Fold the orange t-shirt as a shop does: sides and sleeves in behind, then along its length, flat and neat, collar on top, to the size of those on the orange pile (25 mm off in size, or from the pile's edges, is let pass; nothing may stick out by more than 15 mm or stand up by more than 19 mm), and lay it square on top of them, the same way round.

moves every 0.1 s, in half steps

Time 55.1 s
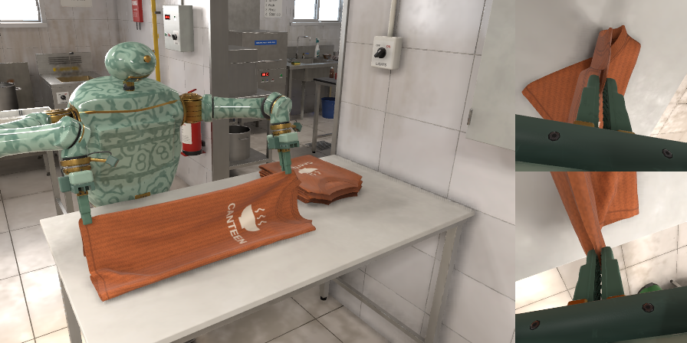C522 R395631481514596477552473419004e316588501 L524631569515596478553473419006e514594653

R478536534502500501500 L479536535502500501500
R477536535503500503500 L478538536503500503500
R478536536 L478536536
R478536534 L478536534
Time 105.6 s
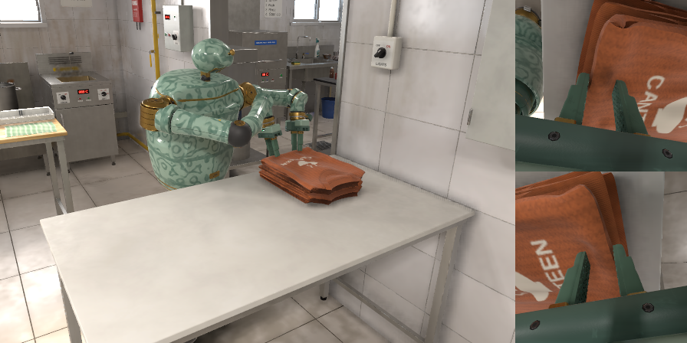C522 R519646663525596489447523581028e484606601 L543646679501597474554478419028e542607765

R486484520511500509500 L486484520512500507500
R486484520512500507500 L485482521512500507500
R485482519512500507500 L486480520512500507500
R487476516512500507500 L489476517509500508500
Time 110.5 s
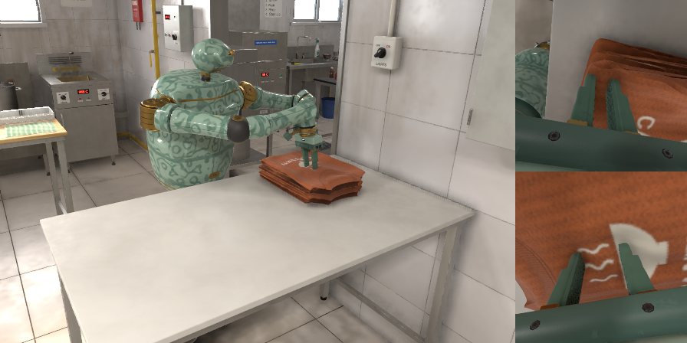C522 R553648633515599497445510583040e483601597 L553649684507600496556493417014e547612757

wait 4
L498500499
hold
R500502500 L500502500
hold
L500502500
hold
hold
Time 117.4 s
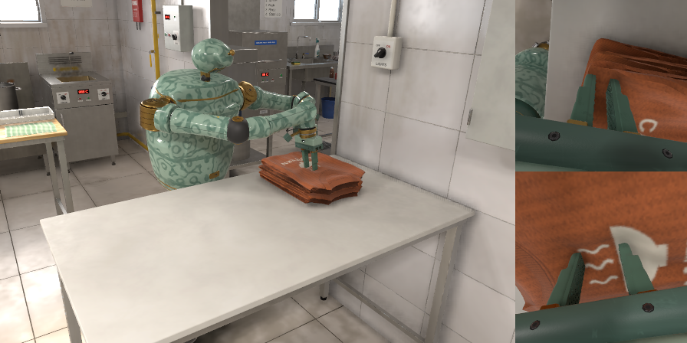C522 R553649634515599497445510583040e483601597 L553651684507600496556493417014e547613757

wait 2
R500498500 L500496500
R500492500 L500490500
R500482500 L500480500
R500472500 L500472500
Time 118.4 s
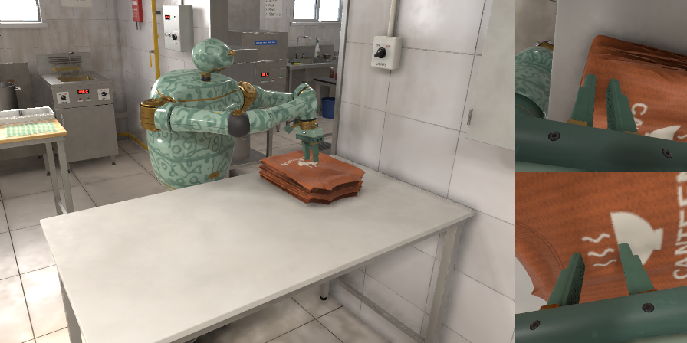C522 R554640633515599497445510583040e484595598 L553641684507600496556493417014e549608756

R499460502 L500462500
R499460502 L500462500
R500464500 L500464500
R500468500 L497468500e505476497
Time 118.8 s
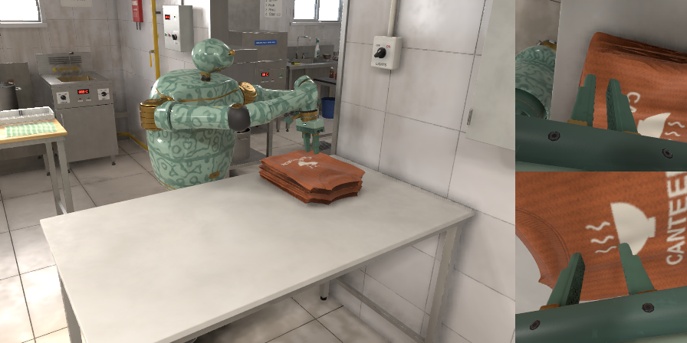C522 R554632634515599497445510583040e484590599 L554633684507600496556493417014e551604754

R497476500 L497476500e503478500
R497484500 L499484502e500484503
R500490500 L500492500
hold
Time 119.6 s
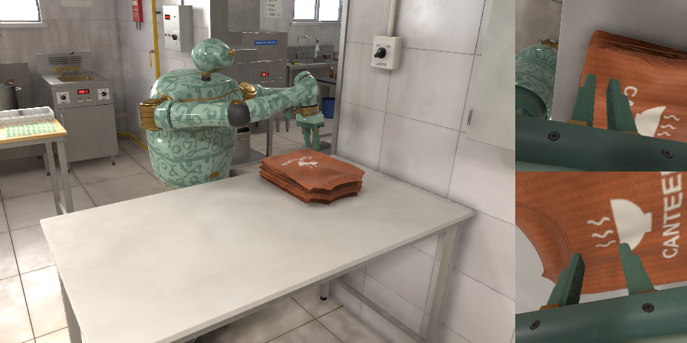C522 R553628634515599497445510583039e484587599 L553630684507600496556493417014e551601754

R486500511501498498500 L491498495497500503500
R482498516503500497496 L488500496497500503500
R477498522504500495500 L484500492496500505500
R473498527504500495495 L480502489496500505500
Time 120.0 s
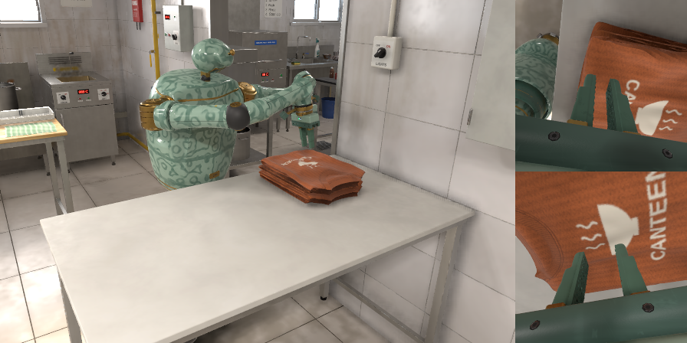C522 R549628638517598499445510583027e483589596 L551630682504600494556493417014e551601754

R468500533504500495500 L479504488495502506500
R464500538507500495495 L477506487495502509500
R462502541507498495500 L477510487495500509500
R461502538505498494495 L477514487494500508500
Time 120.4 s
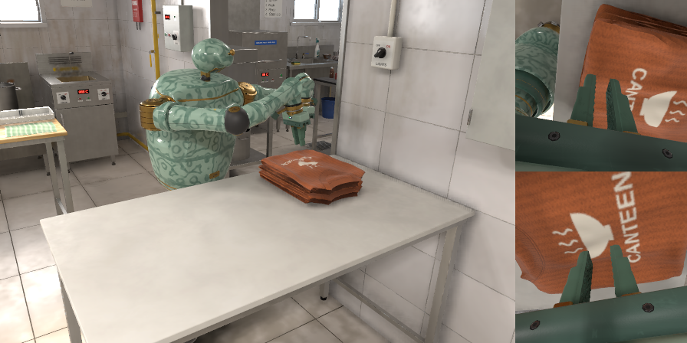C522 R542628646521598503445509583017e482592593 L546632680498600490556493417014e552602753

R461504538505500494500 L479518488494502508500
R462504541507500495497 L483518489494502508500
R462508541507498495500 L485520490494500508500
R463510539507498495500 L488522493495500506500
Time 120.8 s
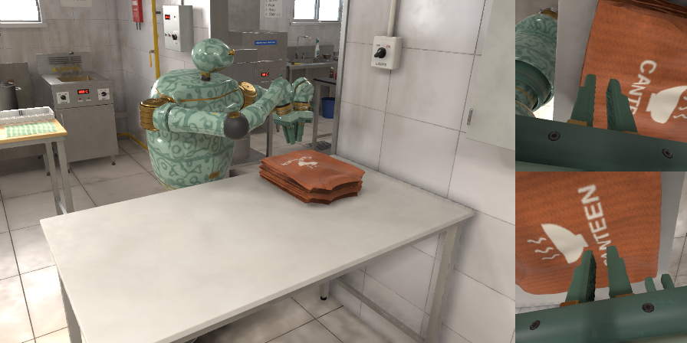C522 R534630654526596507445508583014e482596591 L543636677493599486556492417014e551605753

R464516538505498494500 L489524494495502506500
R467520538505500494500e501536506 L491524495
R468528536505500497500e501546511 L493526497
R472534531e500552516 L494526498
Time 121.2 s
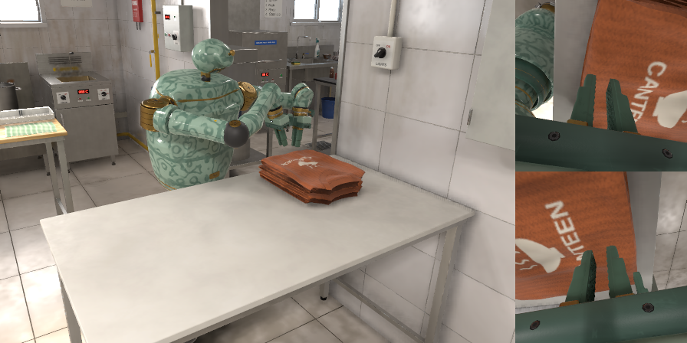C522 R527634661529595511445507583014e482603592 L541642676490598484555492417014e550608754

R477540525501498498500e497552516 L496524499
R482544519e494550513 L497524500500500500500
R488544511e492544509 L498522499
R492542506e492536506 L498520499
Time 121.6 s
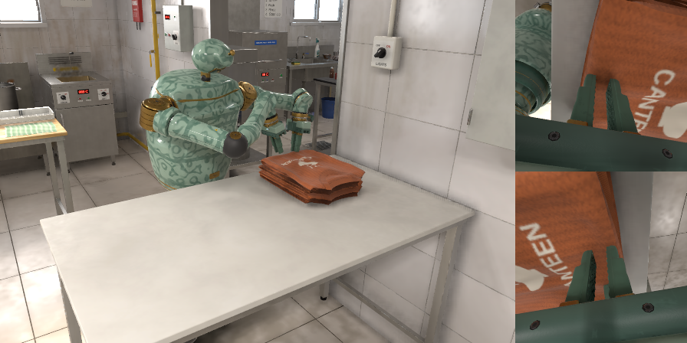C522 R524644665529595511444507583014e480614595 L541647676490598484555492417014e549610755

R497534503e492528504 L498516499
R499526502e493522502 L497512500
R500518500 L499508502
R498514499 L500506500
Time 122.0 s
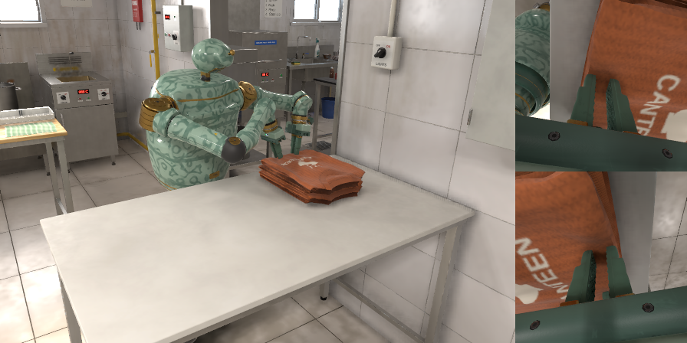C522 R524649665529595511444507583014e479619596 L541649676490598484555492417014e548611755

L500502500
hold
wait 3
R500502500 L498502499
hold
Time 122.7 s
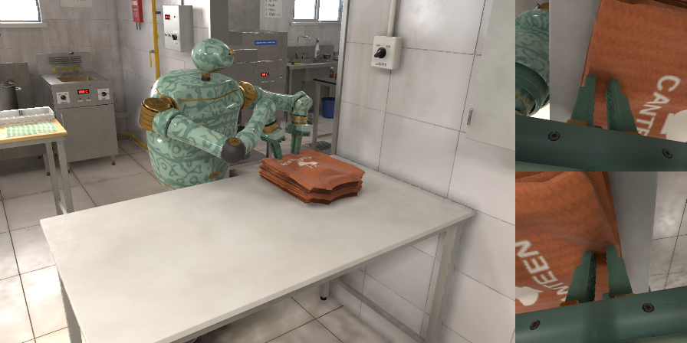C522 R524649665529595511444507583014e479619595 L541649676490598484555492417014e548612755

L499502502
R500502500 L499502502
L500502500
R500504500
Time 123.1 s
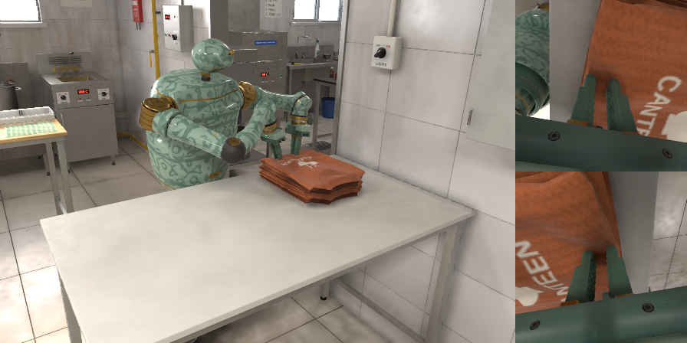C522 R524650665530595511444507583014e479619595 L540650676490598484555492417014e548612756

L500504500
hold
hold
R502502501
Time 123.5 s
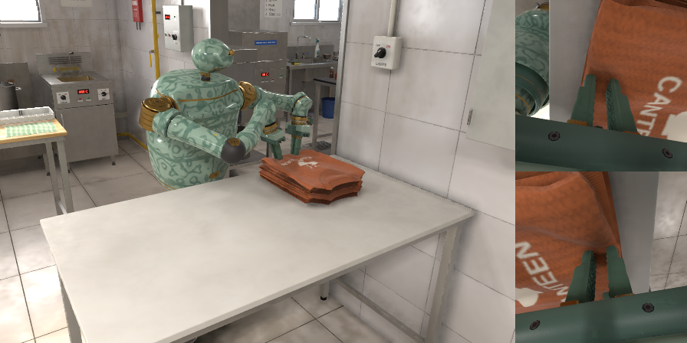C522 R524650665530595511444507583014e479619595 L540650676490598484555492417014e548612756

L500502500
hold
L500504500
R500504500
hold
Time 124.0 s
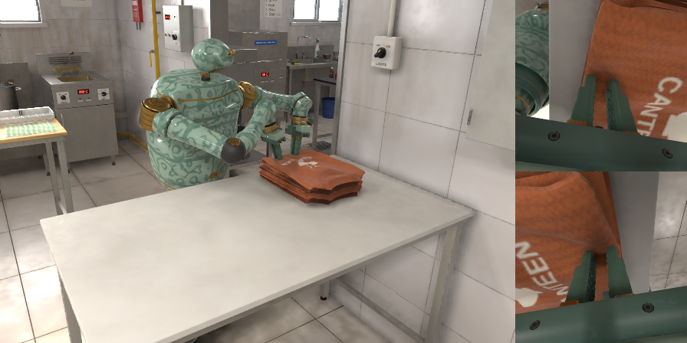C522 R524650665529595511444507583014e479620595 L540650676490598484555492417014e548612756

L500502500
hold
hold
L500502500
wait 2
L500502500
hold
R500500503 L500500500
R500494503 L500494500
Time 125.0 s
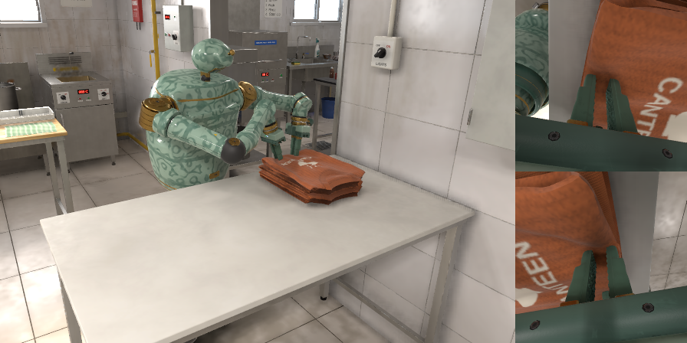C522 R524650665529595511444507583014e479619596 L540650676490598484555492417014e548612755

R500486500 L500484500
R500476500 L500474500
R500466500 L500466500
R499458502 L499460502
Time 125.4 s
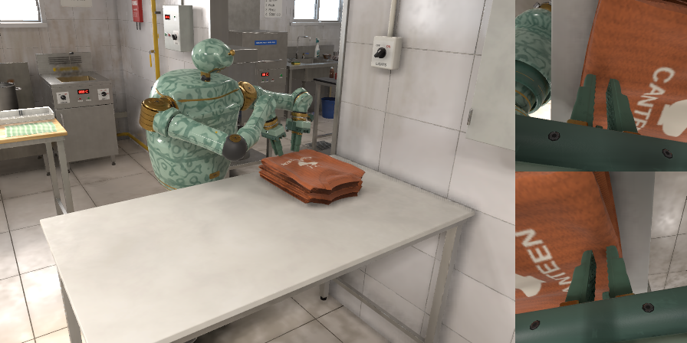C522 R524645665529595511444507583014e480616596 L540645676490598484555492417014e549610755

R499456502 L499458502
R500456500 L498456499
R500456500 L498456499
R500456500 L498456499
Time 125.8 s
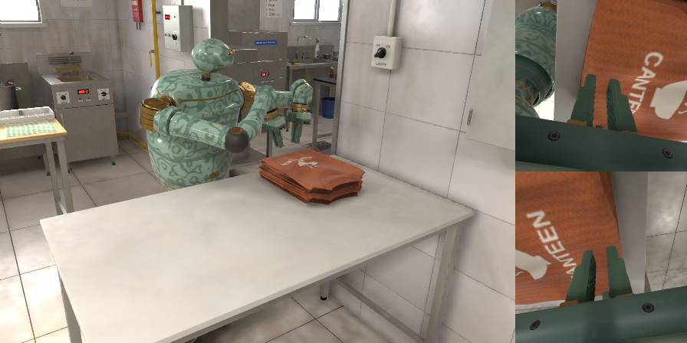C522 R524635665529595511444507583014e482610596 L540635676490598484555492417014e551606753

R499458502 L499458502
R497462500 L499462502
R500468500 L499468502
R500476500 L498478499
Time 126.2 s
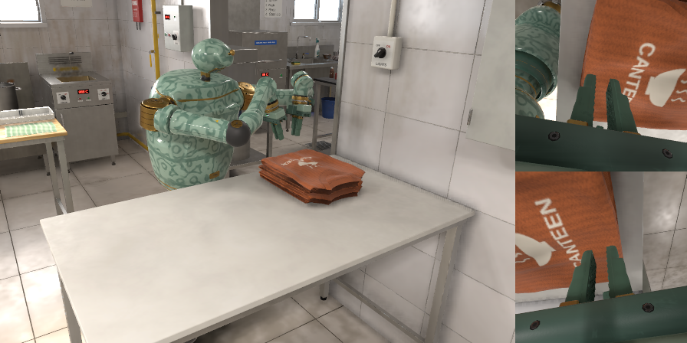C522 R524628665529595511444507583014e483604596 L540628676490598484555492417014e553603751

R499486502 L498486499
hold
hold
hold
R497496495 L500496497
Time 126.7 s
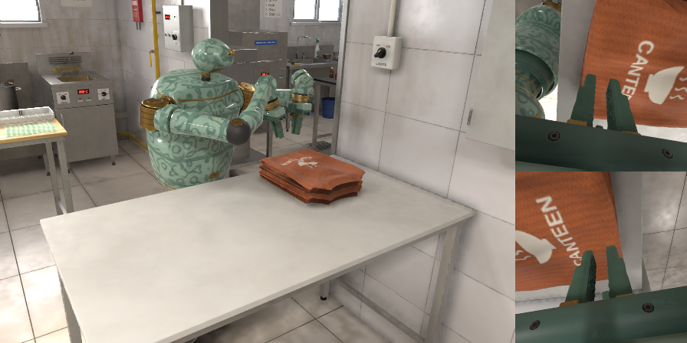C522 R524627665529595511444507583014e483603597 L540627676490598484555492417014e553602751

R494494488499498502504 L501492496500498500505
R490490481499496502500 L499488492
R485488475499494502508 L497484487502496501509
R481486466497494503500 L495482483503496500500
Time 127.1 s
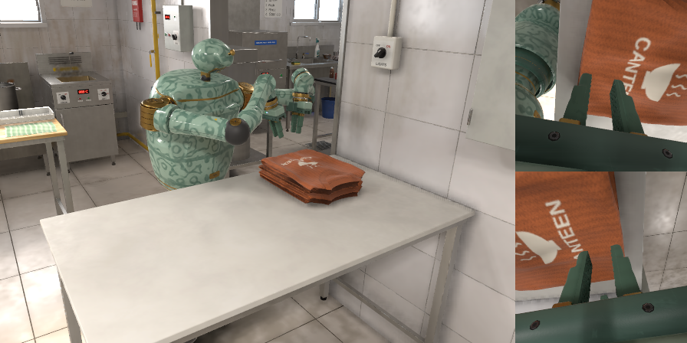C522 R522625662528595511442507581023e482602593 L541625674490598485557493418023e555601748

R476484460497492503507 L492480478503496500507
R469482452496490505500 L486480473503494500500
R466482447496488505508 L481480469503494497508
R460482439495488506500 L474480466503494497500
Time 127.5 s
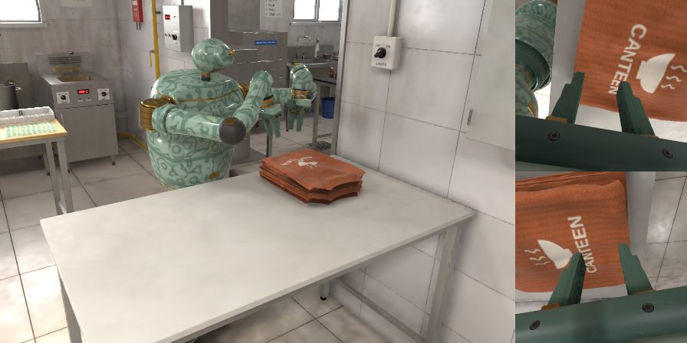C522 R517622652525596511436508577038e478599584 L538621669491599487560494420038e558598740

R455482432495486506508 L471480463503494500508e516472449
R452482432495484506500 L469482459503492500500e514470447
R450486431495484506508 L468486461504492498508
R450486431495486506500 L465488461504492498500
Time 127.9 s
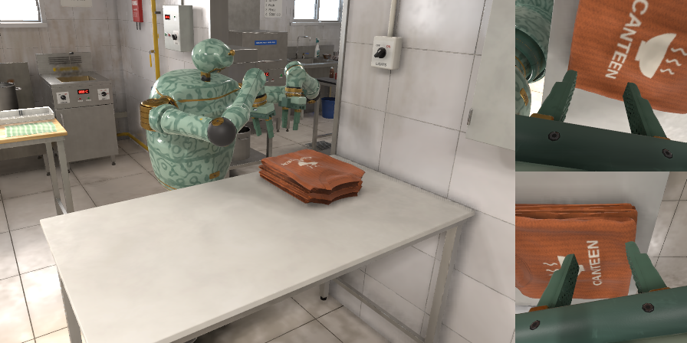C522 R507618637520597510428508569054e470596571 L532617661493599489564496423054e561592728

R449488430494486508508 L465488461503492500508
R447490432494486508500e449492448 L465488461503492500500
R449490433495486506508 L463490463504494498508
R447492432495484506500 L462492464504494498500
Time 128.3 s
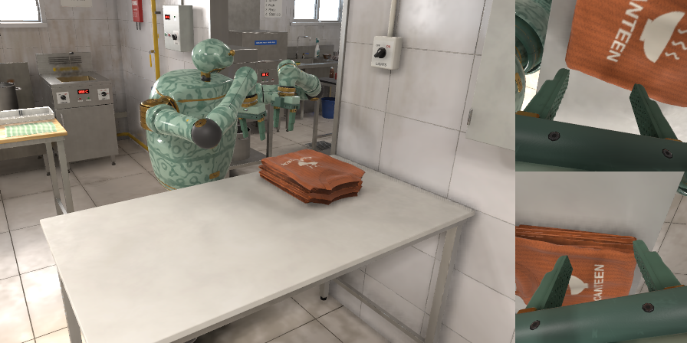C522 R497616623515598509421507561070e459594560 L525615652495600492568497427070e562586715

R446490430494484508508 L461492463503492500508
R446492433494486508500 L462492464503492500500
R448492434495486506508 L462492464503492497508
R446494433495486506500 L462494464504492498500
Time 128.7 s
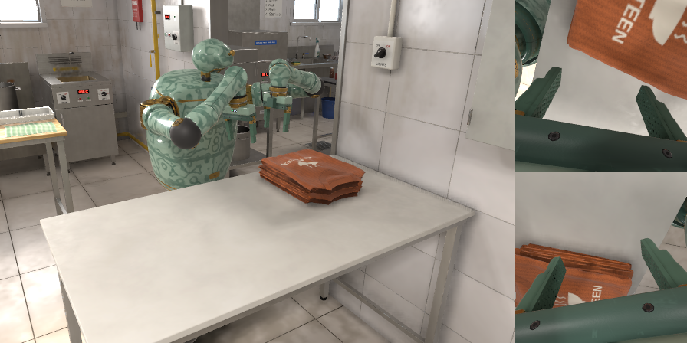C522 R486614608510599507414505552086e444591550 L517614645497600494572498431086e561580703

R445494432495486506508 L461494463503494500508e485486442
R448494434494486508500 L462496464503494500500e483488442
R446496436494484508506 L462496464503492500507e480484445
R450496441495486506500 L464496468501492498500e479482452
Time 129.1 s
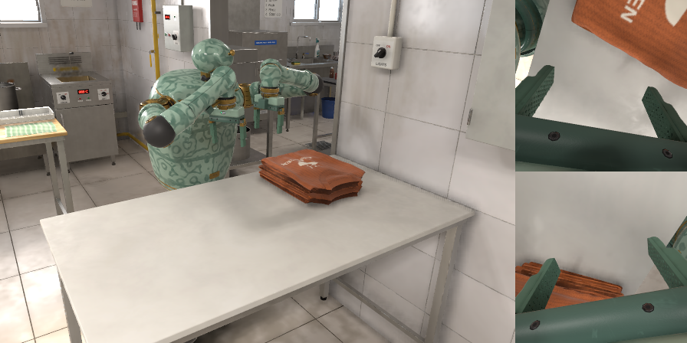C522 R475613594505600504409503541100e426588544 L509613637498600497576500435101e557577691

R455496445496488505505 L467496471501494498504e478486454
R461498453496490505500 L471496476503496500500
R466498459496492505503 L476498478503496500504
R471498466496492505500 L480498484501496498500
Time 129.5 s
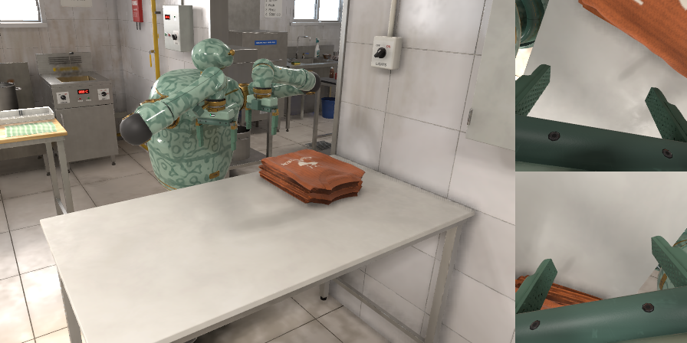C522 R467613583502600502406501534108e412586542 L503613631499600499578500438109e553574682

R476496473497494503500 L483498486
R484498482499496502500 L488498490500498500500
R489498488 L492498494
R495498493499498502500
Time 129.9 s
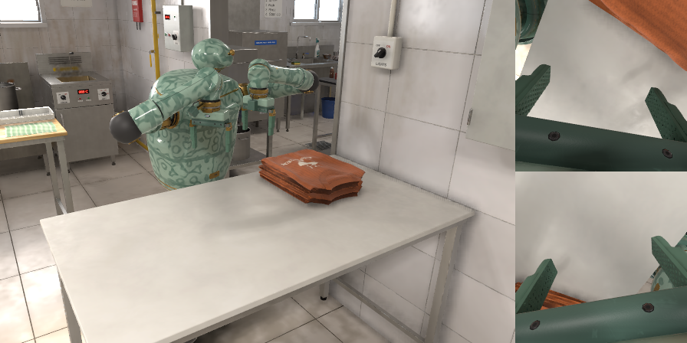C522 R463613578501600501405500531108e405585542 L500612628499600500579500439109e551572679

R497498497 L497500500
hold
R499500502
hold
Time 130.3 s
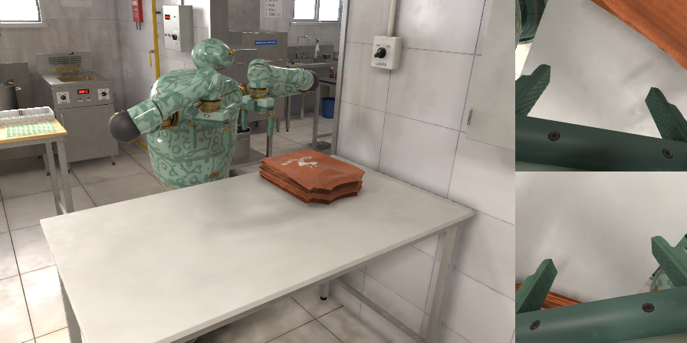C522 R462613578500600500405500530108e405585542 L500612628499600499579500439109e551572679

hold
hold
hold
hold
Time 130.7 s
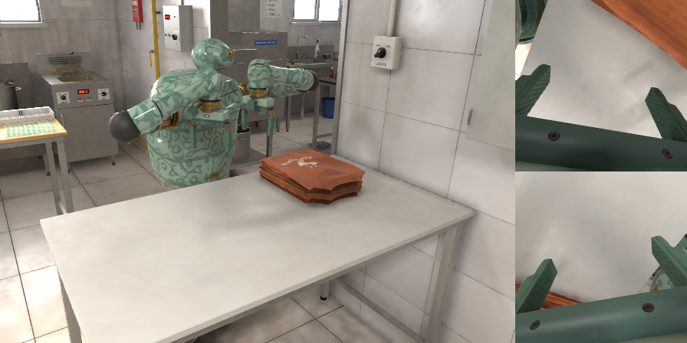C522 R462613578500600500405500530108e405585542 L500612628499600499579500439109e551572679

done
